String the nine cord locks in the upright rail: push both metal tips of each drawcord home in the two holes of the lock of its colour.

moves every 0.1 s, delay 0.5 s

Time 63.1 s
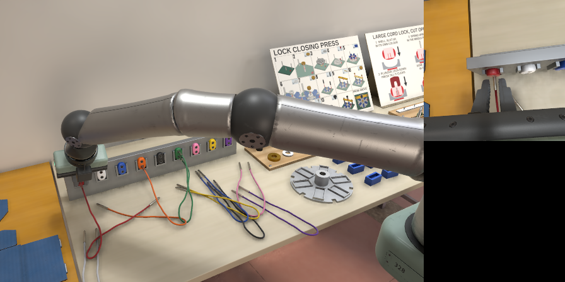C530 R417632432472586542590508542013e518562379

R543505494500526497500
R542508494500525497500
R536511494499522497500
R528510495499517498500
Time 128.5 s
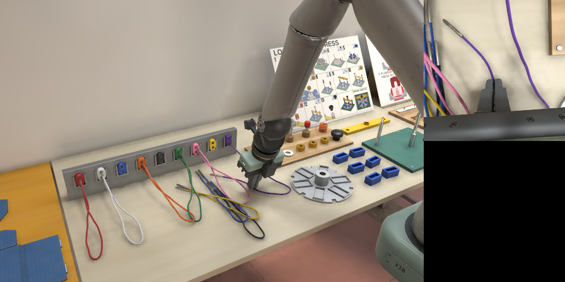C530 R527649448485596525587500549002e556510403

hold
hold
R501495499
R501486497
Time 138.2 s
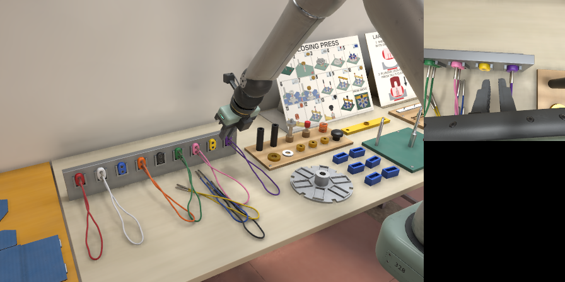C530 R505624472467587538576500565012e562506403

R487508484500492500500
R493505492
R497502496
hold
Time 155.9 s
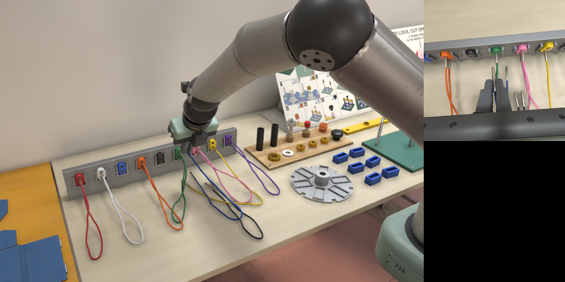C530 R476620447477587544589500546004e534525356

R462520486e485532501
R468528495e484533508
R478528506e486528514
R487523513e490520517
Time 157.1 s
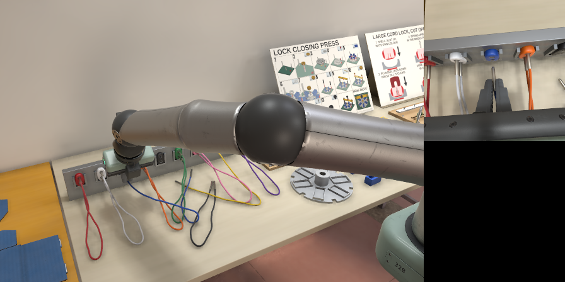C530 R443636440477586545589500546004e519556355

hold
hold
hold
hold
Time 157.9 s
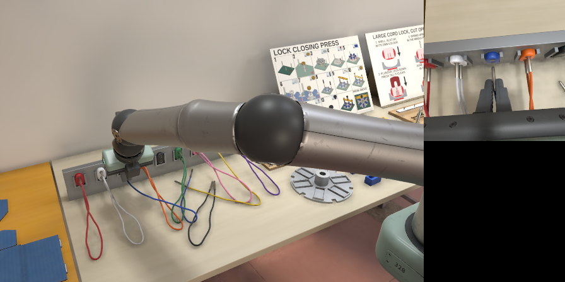C530 R443636440477586545589500546004e519556355

R496500507
R495500508
R496500508
R495500509
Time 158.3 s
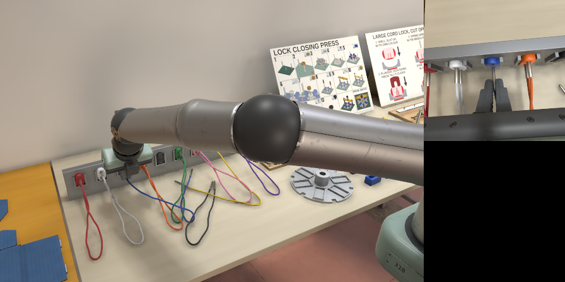C530 R442636443477587544589500546004e519557358

hold
hold
hold
hold
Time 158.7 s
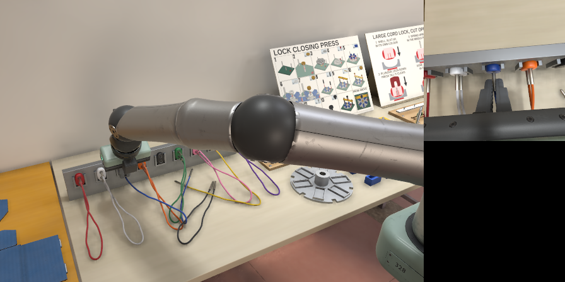C530 R440636445477587544589500546004e518558361

hold
R499499502
R500499500
hold
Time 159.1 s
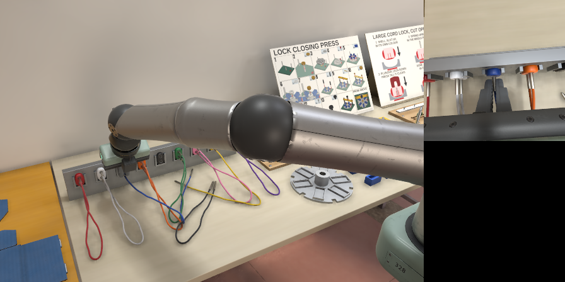C530 R440636445477587544589500546004e518559362

R500499500
hold
hold
R500499500500500500510
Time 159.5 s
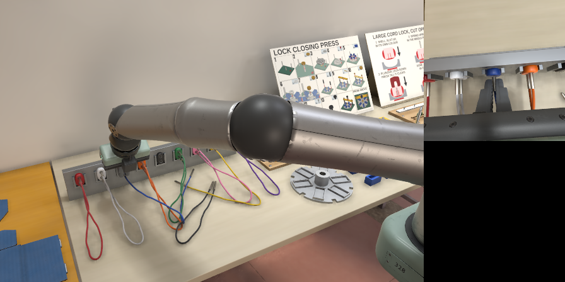C530 R440636445477587544589500546004e518558361

R500499500500500500508
hold
R500501499
R501497499
R502489499500501500500
R509481501500503500500
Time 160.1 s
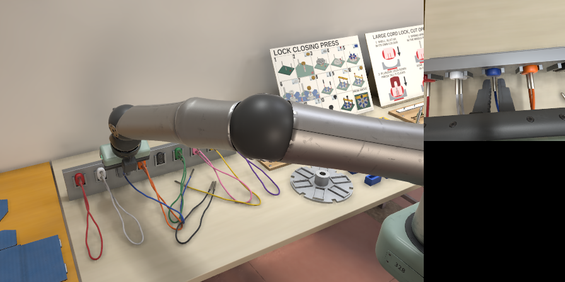C530 R440636446477587544589500546012e518558361

R520475503500506500500
R533476505500509500500
R543485507500511500500e508482483
R548494510500512500500e508486484
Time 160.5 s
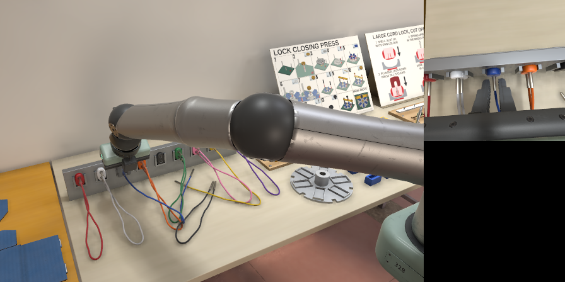C530 R441634445477587544589500546012e518557360

R550499511500512499500e507487488
R551503510500511499500e506488491
R550507510500511500500e505491493
R545509509500510500500
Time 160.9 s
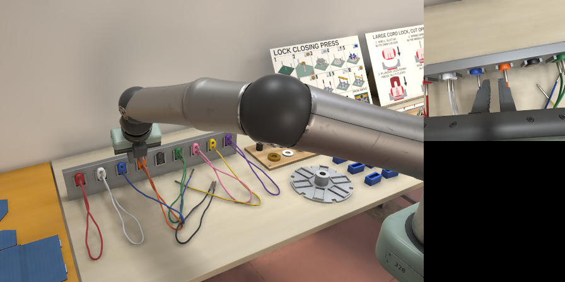C530 R454625447482587547594501534012e522548355

R537510508500508499500
R525509505500505499500
R515506502
R507503501
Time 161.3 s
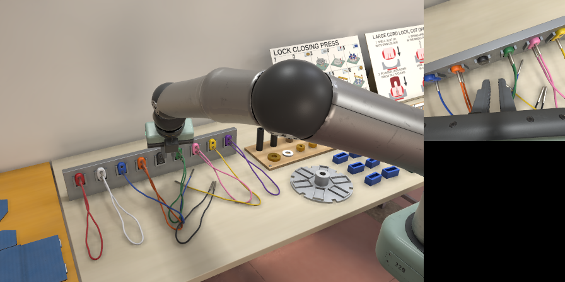C530 R476626452490587549598501518012e525542350

hold
hold
hold
R497504511503502500506
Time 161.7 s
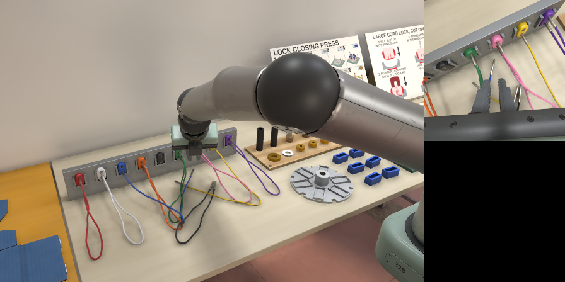C530 R489629454495587550599500510012e526540350

R494510520506503500500
R495526516507503500500
R498538507506502501500
R499535502504501501500
R499524502
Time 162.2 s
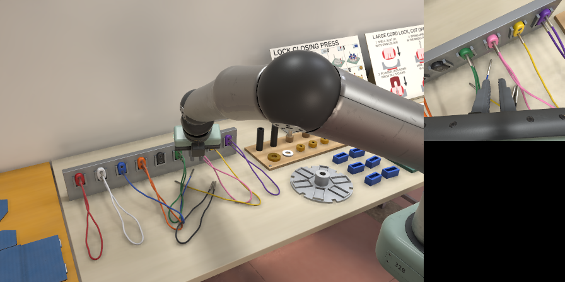C530 R488630456495586551600500509018e525542351

R494513505
R490505509e496512507
R492504507e497510505
R497504503e498506503
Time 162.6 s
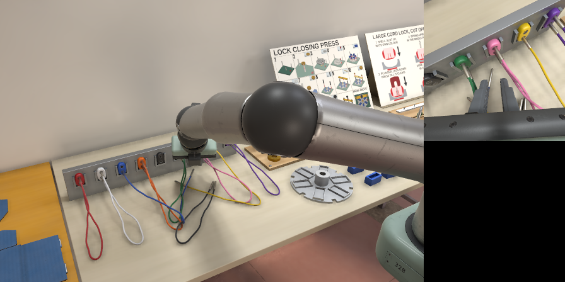C530 R487642460497581558600500506018e520554352

R499504502
R500504502
hold
hold
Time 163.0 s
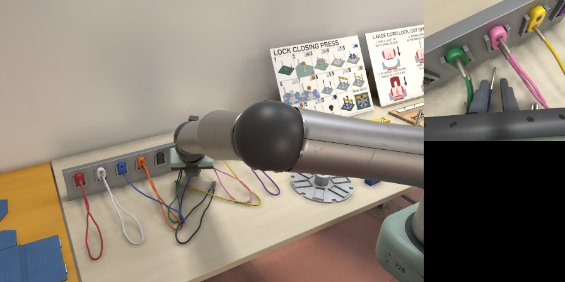C530 R484647463497581559600500505018e519559354

hold
hold
hold
hold
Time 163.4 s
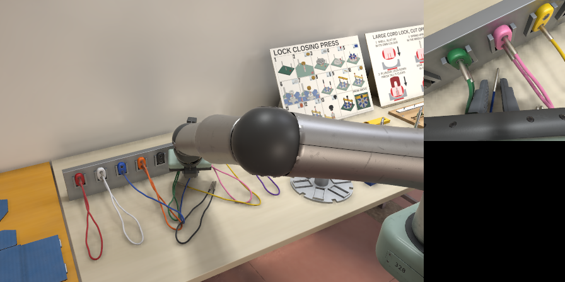C530 R484648463497581559600500505018e518560354

hold
R499501500500500500482
hold
hold
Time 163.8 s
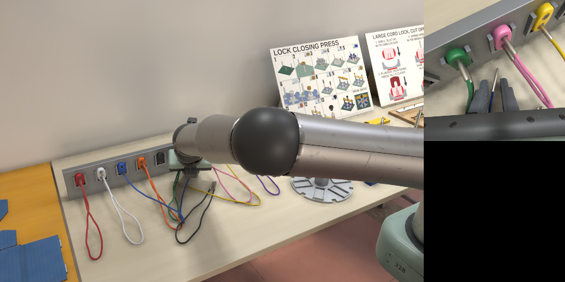C530 R484648463497581559600500505018e518560355

hold
R501500499
R504497497
R506493494500497500500
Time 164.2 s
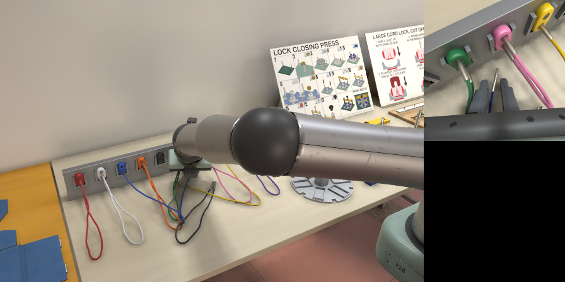C530 R484648463496581559600501506005e518560355

R506490493500489500500
R505488493499482500500
R506486493499478500500
R505482492500479500500
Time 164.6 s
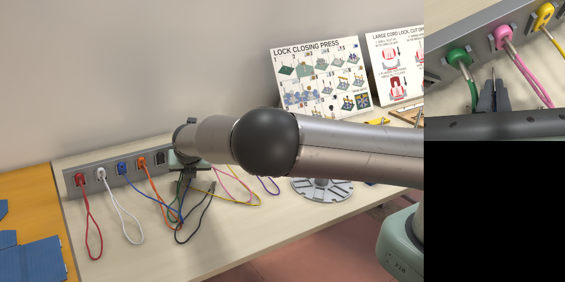C530 R484648463497581559600500505004e519560354

R504475492500483500500
R502470492500488500500
R499465492
R491464489
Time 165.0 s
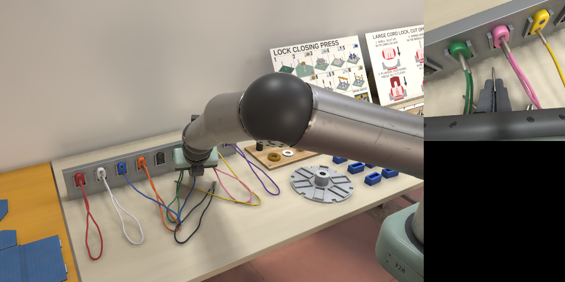C530 R487644460485581557597500525004e526537364

R476468481
R465477475500500499500
R457488470
R455498470
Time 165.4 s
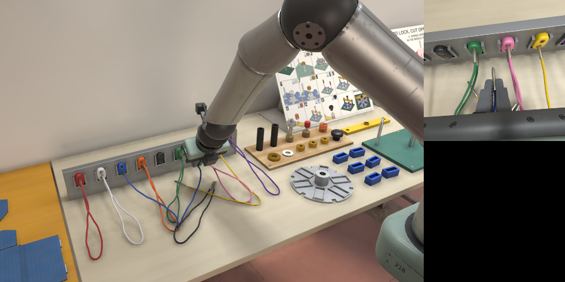C530 R488630456472581552589501546004e538518372

R453504472
R453509475
R453516479e483542489
R459520488
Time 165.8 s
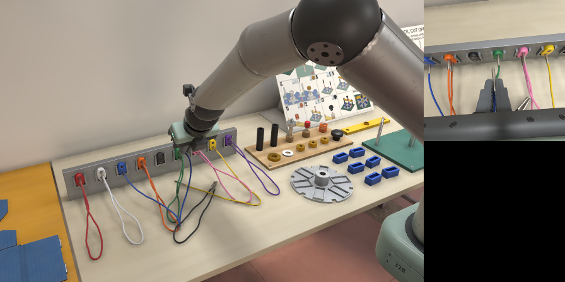C530 R476620447473581552589500546004e534527350

R471523502
R484519514
R491512515
R494505511
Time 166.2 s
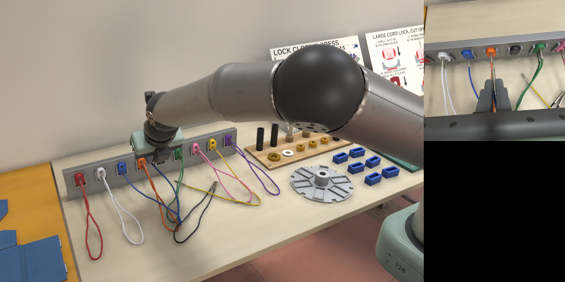C530 R456622436473581552589500546004e526544342

R497501507
R498500504
hold
R500500501
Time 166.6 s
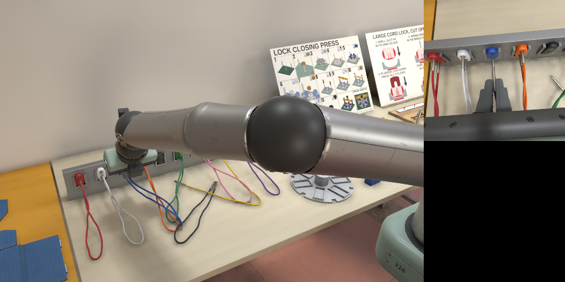C530 R445631437473581552589500546004e521554348

hold
hold
R498500504
R496500508
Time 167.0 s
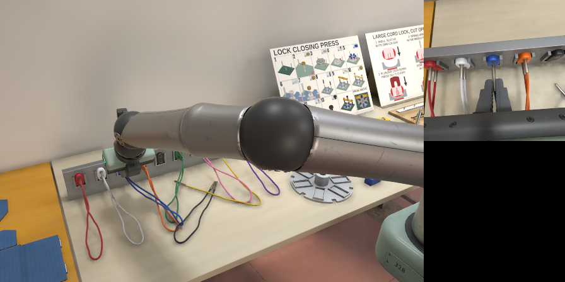C530 R443632440473581552589500546004e520555350

R496500509
R496499507
R496499507
R496499509
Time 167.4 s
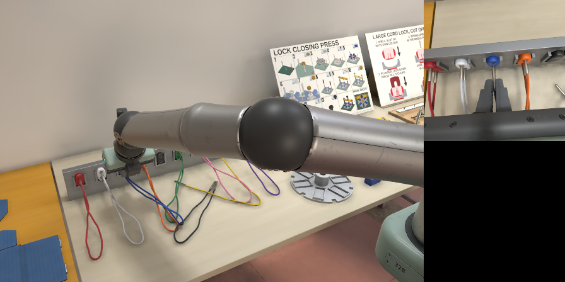C530 R443632441473581552589500546004e520555350

R496499508
R496499508
R496499507
hold
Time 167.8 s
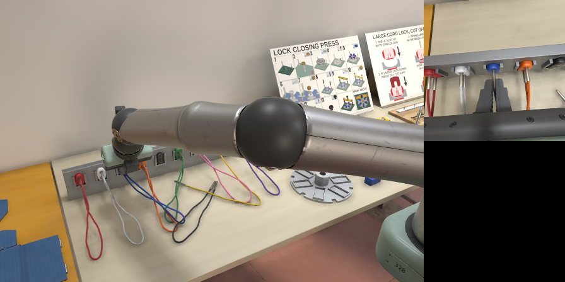C530 R441632444473582551589500546004e519556354

hold
R500499501
R500499500
hold
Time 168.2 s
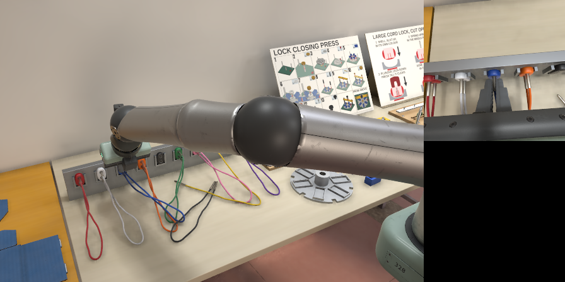C530 R440632445474582551589500546004e519557356

hold
R500499500501500500510
R500499500501500500508
hold
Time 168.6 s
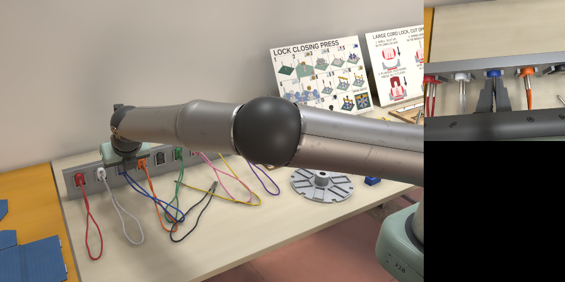C530 R440632445473581551589500546004e519557356

hold
R502497499
R504491499
R510485499499497500500
R522483500498492499500
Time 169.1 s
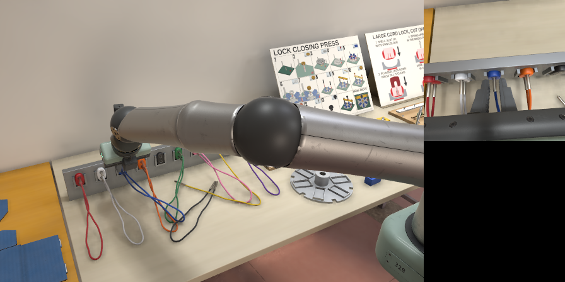C530 R440632446473581552589500546012e519557355

R533485501498488499500e518450506
R540492502497486499500e523446515
R543498502497486498500e527446527
R544501502498486497500
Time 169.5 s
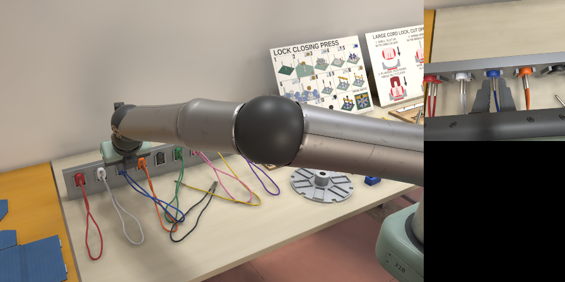C530 R441629445473581552588500547012e520553355

R544504502498486497500
R543508502497486497500
R539509502498487498500
R532509501499489498500
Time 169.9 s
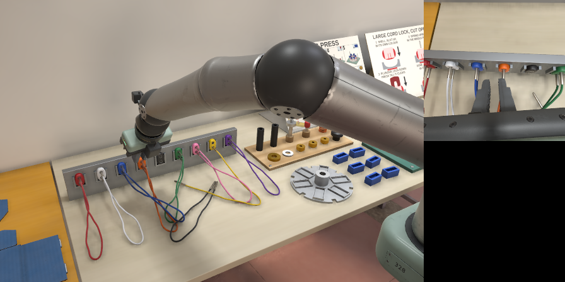C530 R457624446465583543578501562012e530529361

R522507500499493498500
R512505500
R506503500
hold
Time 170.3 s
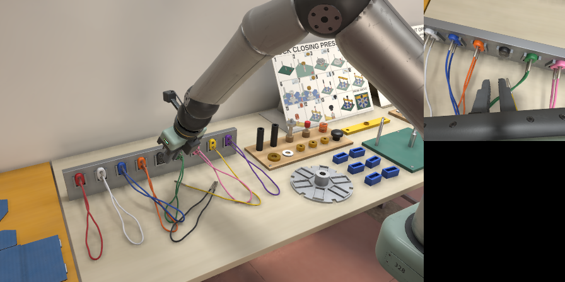C530 R476626447460586533564500577012e546512383

hold
hold
R502510501500499500500
R505521503500498500500
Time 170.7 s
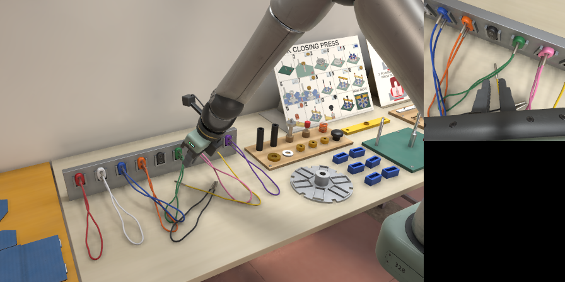C530 R484629447459587529557500582012e552509391

R504531503499498500500
R501535501500497500500
R499529500500498501500e509522546
R498519500e505516530
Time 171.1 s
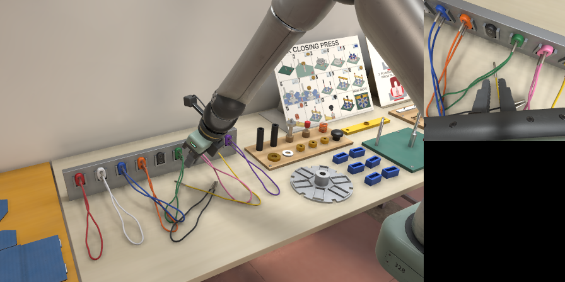C530 R484629447459587529557500582012e552509394

R493509503e495510509
R486504506e487507494
R484501508e484506487
R485501508e484506486
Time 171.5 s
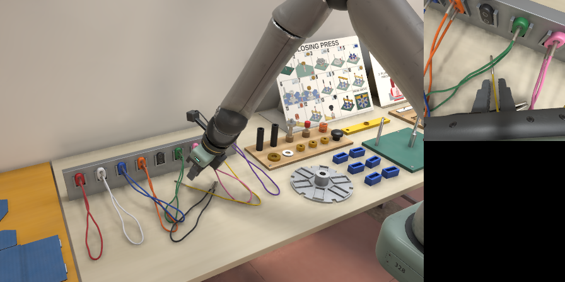C530 R486643448458587527554499584012e556517415

R491503505e490505493
R497504501e497504502
R500503500e501503505
R500503500e501503505
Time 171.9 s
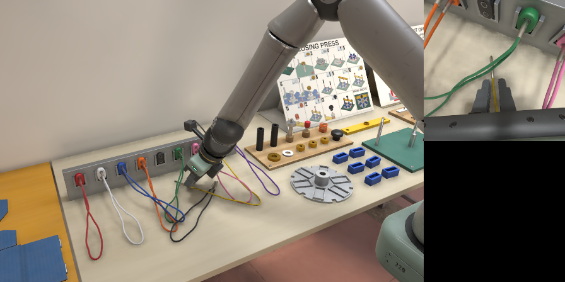C530 R481647450458587527554500584012e552521414

Re500502503
R500501500
R500501500
hold
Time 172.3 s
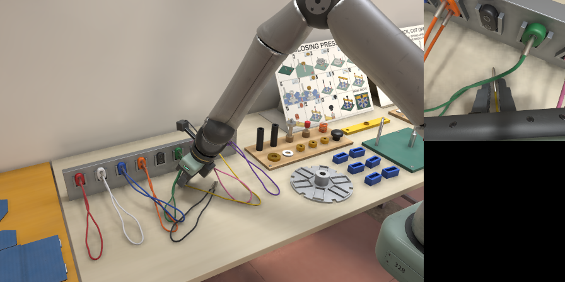C530 R479648451458587527554500584012e549523413

hold
R500501500500500500488
hold
hold
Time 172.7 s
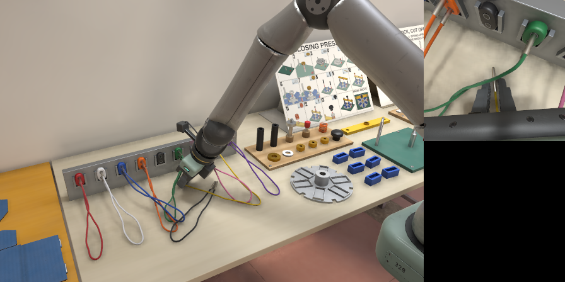C530 R479649451458586527554500584012e549523414

hold
R502501499
R507499496
R514498494500503500500
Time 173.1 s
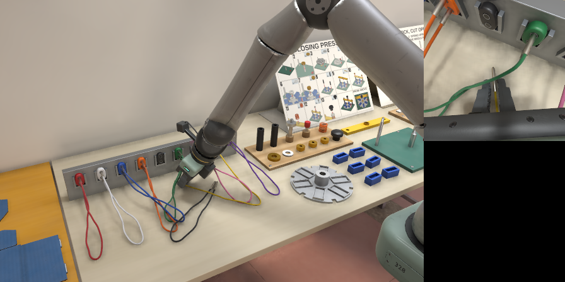C530 R479649451458586527554500584004e549523414

R518497494500509500500e509492500
R518495494500515500500e504490491
R518493494500518499500e499488483
R515489496500520499500
R508484498500521500500
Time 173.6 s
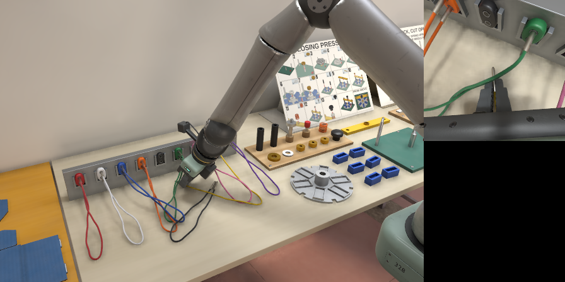C530 R481649450458586527554500584004e552521416

R502480500500519500500
R501479501500515500500
R502477502500511500500
R504473503
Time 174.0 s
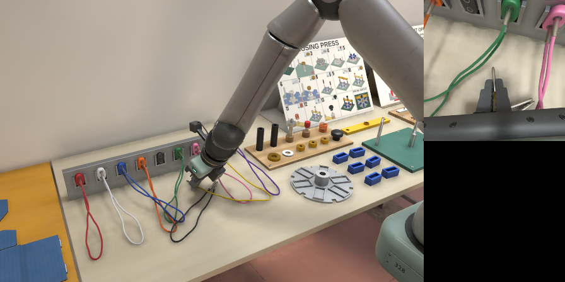C530 R489646448465587536572500569004e553517410

R511473509
R523477521
R532486530
R535498535
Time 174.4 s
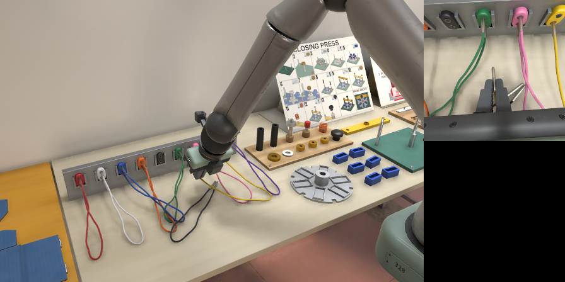C530 R490636448476586544588501547004e554511403

R527508534
R512515528
R499516521
R495510515
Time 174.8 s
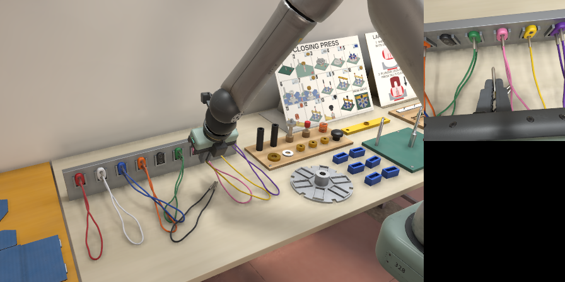C530 R497626454476586544589501546004e565505405

R495503511
R496500506
R498501502
R499500501
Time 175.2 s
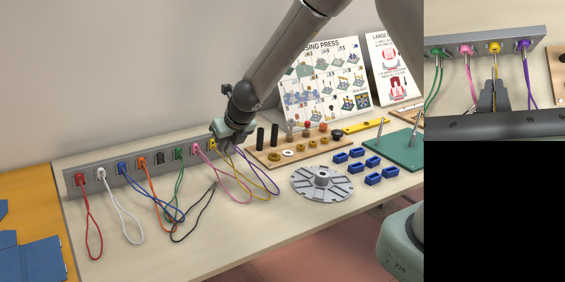C530 R506631468477587544589500546004e565508411

hold
hold
hold
R498500504
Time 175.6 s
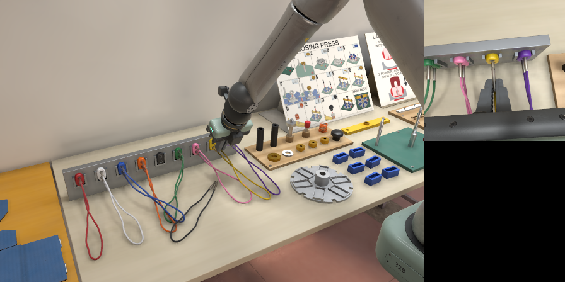C530 R504632471477587544589501546004e564510414

R496500508
R496500509
R496499508
R496499508
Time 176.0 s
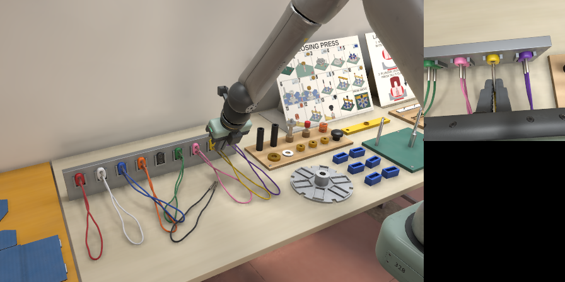C530 R504632471477587544589500546004e564510414

R495499508
R496499508
R496499508
R496499507
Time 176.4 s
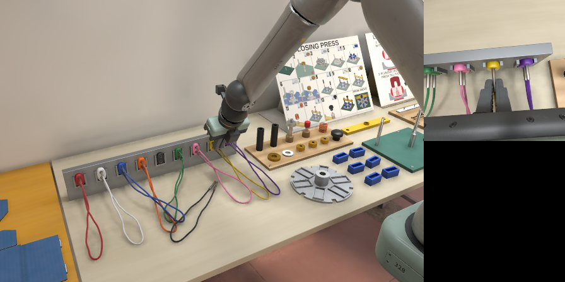C530 R503632475477587544589500546004e565512417

R498499504501500500500
hold
hold
hold
